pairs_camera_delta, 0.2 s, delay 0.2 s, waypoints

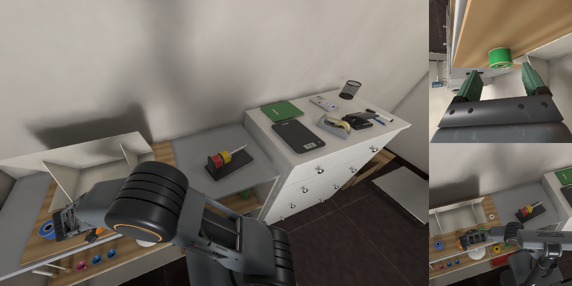R -313 222 602, 28 10 95, -90 -31 30, 76. Base. Camera 658, 0 -71 -71

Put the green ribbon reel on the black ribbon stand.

position x=+10 y=+3 z=+35 rotation rx=+0.0 ry=-0.2 rz=+0.1 | base forward=+0 left=+0 turn_left=+0.0
